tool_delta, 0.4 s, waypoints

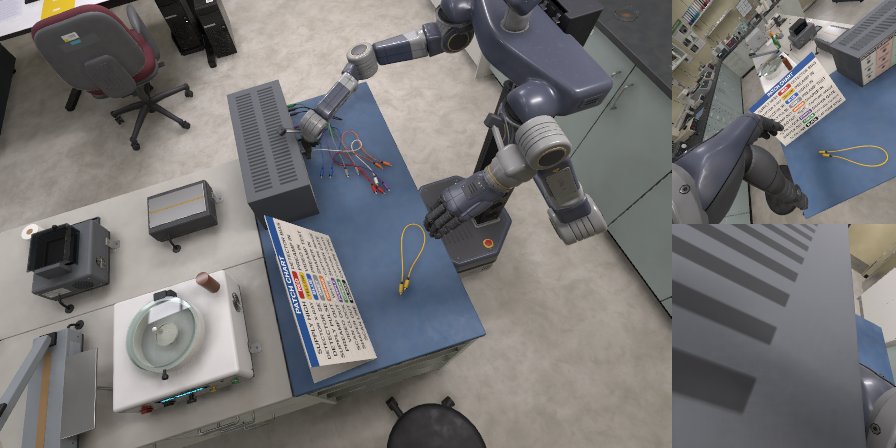R -246 1099 874, -15 96 -23, -16 21 97, 11, tips 17 28 107, 18 66 108, 7 44 67, -10 42 59, -22 41 53. L 166 734 387, 0 100 0, 96 0 27, 96, tips 15 12 123, 21 -106 124, 4 -106 125, -13 -107 122, -28 -104 102. Base. Camera 1994, -11 88 46, 99 12 0

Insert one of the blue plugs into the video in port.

R498499495500500501501t501500499i500500500m500500506r500499506l502498506 L500500500500500500500
